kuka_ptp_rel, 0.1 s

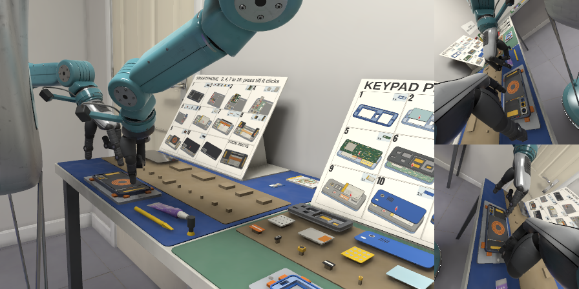R joints 86 32 -125 127 18 -45 70, 321 -39 42, 0 0 -100, 53 85 0, 0, tips 21 44 80, 17 47 124, 6 44 74. L joints 32 53 -60 131 47 -56 1, 315 114 56, 0 0 -100, -40 92 0, 63, tips 15 6 124, 15 -100 125, 6 -44 74. Torso joints 336. Base. Camera 24 -680 252, 61 77 -19, 78 -62 4

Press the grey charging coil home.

R: PTP_REL {A1 -0.15, A2 -3.43, A3 0.92, A4 -2.40, A5 1.87, A6 -0.05, A7 -0.27}
L: PTP_REL {A1 -2.11, A2 1.88, A3 1.12, A4 1.12, A5 -2.35, A6 0.92, A7 3.31}
L: GRIP(62.4)
